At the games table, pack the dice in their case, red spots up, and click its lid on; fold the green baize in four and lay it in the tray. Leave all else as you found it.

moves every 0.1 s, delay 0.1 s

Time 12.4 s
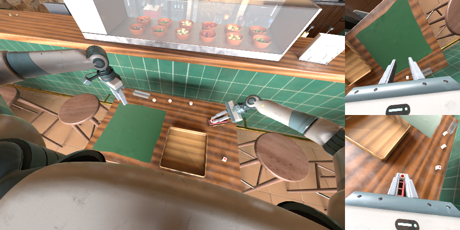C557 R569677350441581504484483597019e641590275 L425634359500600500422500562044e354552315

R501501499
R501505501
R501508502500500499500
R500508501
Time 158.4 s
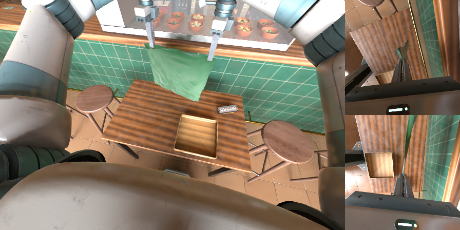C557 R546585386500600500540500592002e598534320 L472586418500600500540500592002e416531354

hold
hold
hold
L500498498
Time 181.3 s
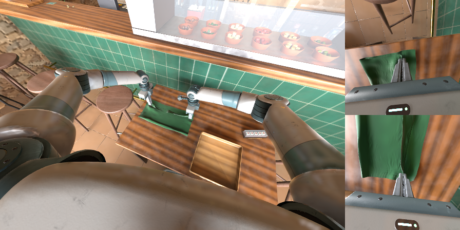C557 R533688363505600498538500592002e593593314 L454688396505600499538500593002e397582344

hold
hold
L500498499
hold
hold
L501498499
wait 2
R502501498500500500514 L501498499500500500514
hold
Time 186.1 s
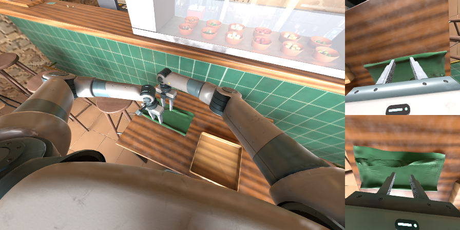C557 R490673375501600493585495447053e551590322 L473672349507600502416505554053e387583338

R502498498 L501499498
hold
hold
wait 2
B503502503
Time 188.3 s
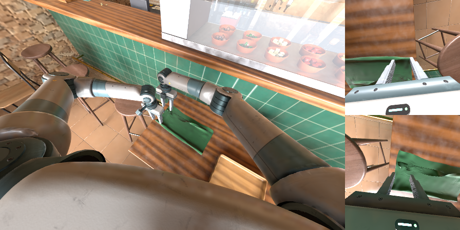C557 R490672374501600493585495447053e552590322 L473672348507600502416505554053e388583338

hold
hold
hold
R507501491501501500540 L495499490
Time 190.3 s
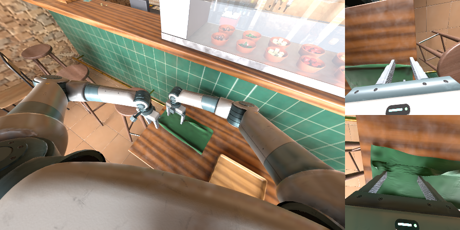C557 R504690362500600500579500439111e572603315 L468672340507600502416505554053e381584334

R504491503
R505491504
R506492506
R507494507
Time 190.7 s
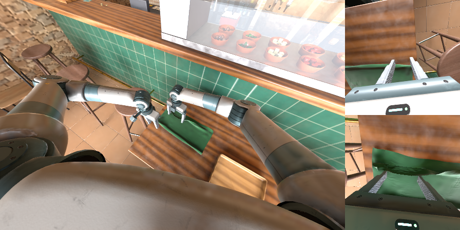C557 R506687364500600500579500439111e574601316 L467672340507600502416505554053e381584334

R508496509
R510498511
R511500513
R512503513
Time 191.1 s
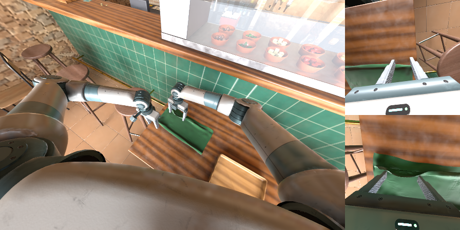C557 R509686368500600500579500439111e574600316 L467672340507600502416505554053e381584334

R512505514
R512506514
R512503514501500500490
R511492512501500500460
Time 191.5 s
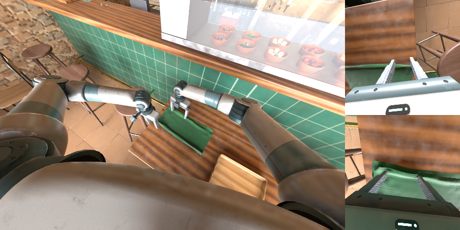C557 R512688373500600499579500439105e573600316 L467672340507600502416505554053e381584334

R507480511501500500460 L501500500
R496476510499501500482 L505503508500502500500
R482478509498501500500 L509507518500504500500
R465486509496501500500 L514512530500506500500
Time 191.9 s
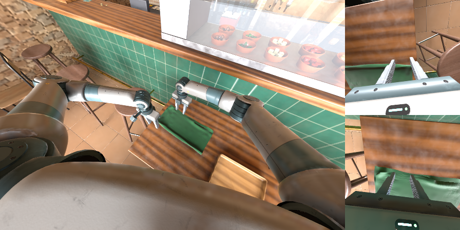C557 R513683377500600499579500438053e571596319 L468673341507600502416505555053e382584335

R455491509496501500500 L516516538500507500500
R454495507496501500500 L517515537500507500500e526503515
R462496505497501500500 L514512531501506500500e523501513
R476497502 L510507519
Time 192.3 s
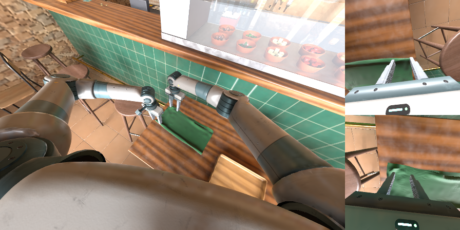C557 R499680380500600494578496438053e552592321 L474678353507600500421505561053e390585339

hold
hold
hold
hold
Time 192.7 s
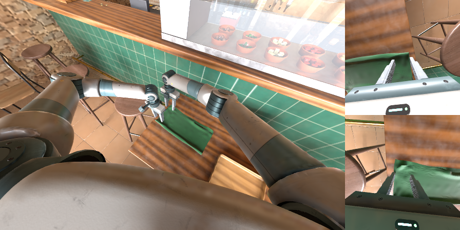C557 R495680381500600493578496437053e547592321 L475680357507600501422505563053e392585340

hold
R503499499 L502499499 B500500501
R507499498500501500500 L506499500500501501500 B500500504
R512498498500502500500 L511499500500502501500 B500500509
R517498498500503500500 L515498501500503500500 B500500513
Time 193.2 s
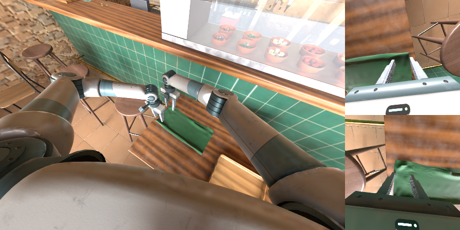C557 R497680381500600493577496437053e549592321 L477680357506600501423504564053e394586341

R522498498500504500500 L518499501500504500500 B500500517
R526499498500505500500 L521499501500505500500 B500500519
R528499497500505500500 L524499501500505500500 B500500520
R529499497500505500500 L524499501500505500500 B500500520
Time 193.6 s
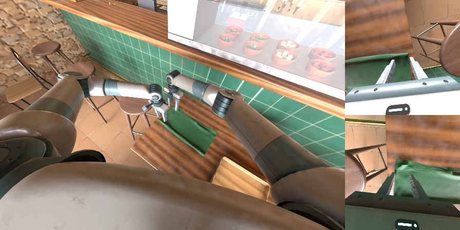C557 R503680381500600493574496433053e557593321 L482680358507600501426504567053e399587343

R527499497500505500500 L523498501501504500500 B500500519
R523499497500504500500 L520498500501504500500 B500500516
R518499497500503500500 L517499500501503500500 B500500512
R514499497500502500500 L512499499500502500500 B500500508
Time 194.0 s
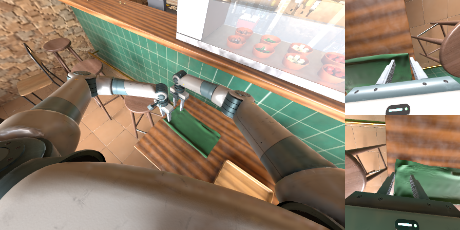C557 R512680380499600493571496429053e566594320 L490680358507600501429504571053e405588345

hold
R504499498500501500500 L503499499500501500500
hold
hold
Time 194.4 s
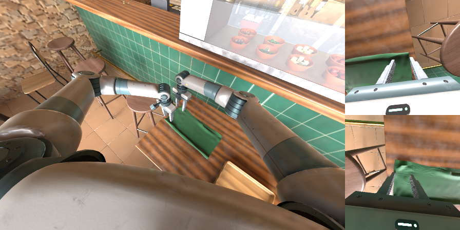C557 R514680380499600493569496428053e568594320 L492680358507600501431504572053e407588346

hold
R497506503500499500500 L499506500500499500500
R494514507 L497514502
R493523508500498500500 L497523502500498500500
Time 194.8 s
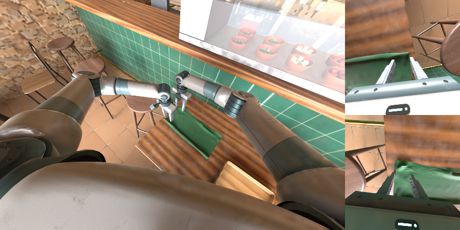C557 R513682381499600493570496429053e564594320 L491682359507600501430504572053e407589345

R494526506 L497527502
R497524503501499500500 L499524500
R500518500 L500519499
R502511498 L502511498
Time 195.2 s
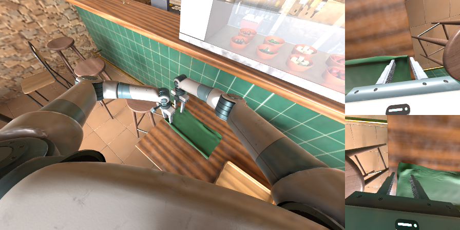C557 R511690383499600493571496430053e557597319 L491690359507600500429505571053e408593344

R504505496500500500487 L503505496500500500487
R507505493499500499500 L506504494499500499500
R510504491498500498473 L509504491498500498478
R511504489497500498500 L511504489
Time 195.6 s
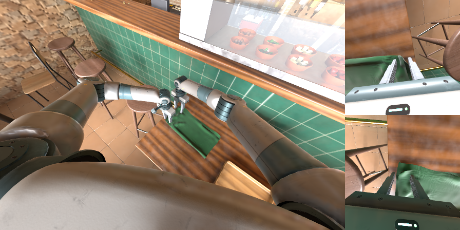C557 R512691383499600495571497430054e559598319 L492691360507600501429504570027e409594344

R513504487496500497460 L511504488498500498490
R513504487 L512504487498501497490
R509504490497500498493 L508504490498500498491
R507504492498500499492 L506504492498500498491
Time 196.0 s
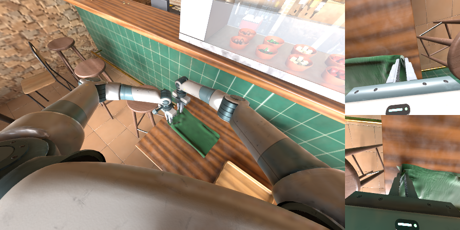C556 R515691380501600492571494430007e561598319 L495691357508600499430507571008e410595344

L502504494499500499495
L501504496
hold
hold
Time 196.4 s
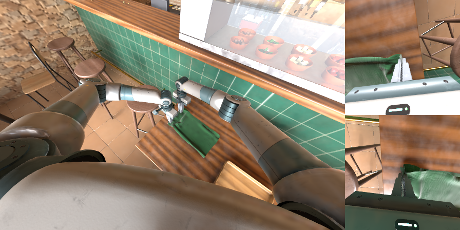C557 R515691380501600492571493430007e562598319 L495691356509600499430507571002e410595344

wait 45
R503502497 L500502497
R503500497 L500500497
R504492496 L501492496
R506483494 L504483494e501491505
R511471489500501500495 L510471489e504486508
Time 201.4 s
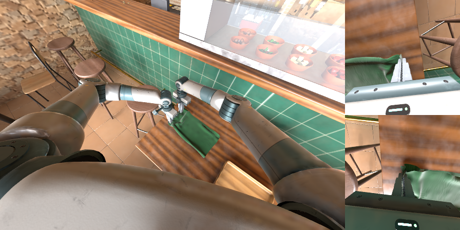C557 R516690378502600491571493430004e565597318 L495689355509600498430508571002e409594344

R515465483 L515465483500500501500
R518466481 L517466481
R516471483500500501500 L515471483500500501500
R511481488 L510481489
